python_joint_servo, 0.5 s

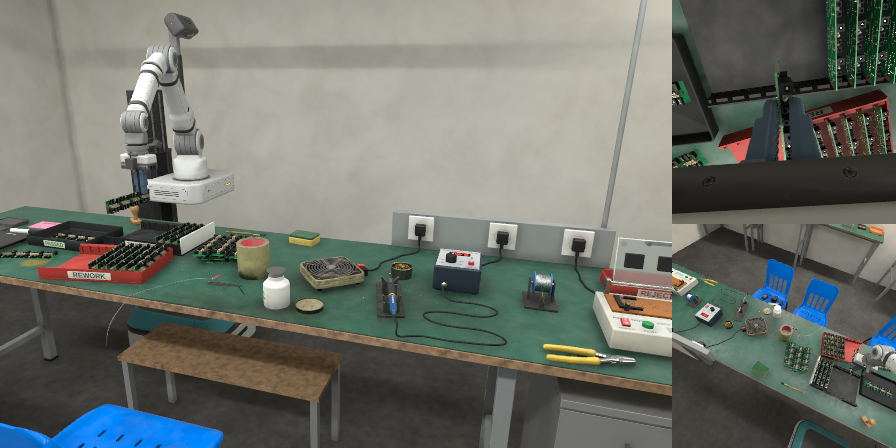R joints 72 28 100 0 51 20, 228 -511 196, 0 -1 -100, 100 -3 0, 8. Torso joints 466. Base. Camera 1356 -1791 569, -31 90 -30, 95 33 0
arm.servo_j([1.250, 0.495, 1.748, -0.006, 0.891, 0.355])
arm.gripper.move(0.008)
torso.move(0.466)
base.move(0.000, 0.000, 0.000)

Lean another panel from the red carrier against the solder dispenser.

arm.servo_j([1.250, 0.495, 1.748, -0.007, 0.891, 0.355])
arm.gripper.move(0.000)
base.move(0.058, 0.000, 0.000)
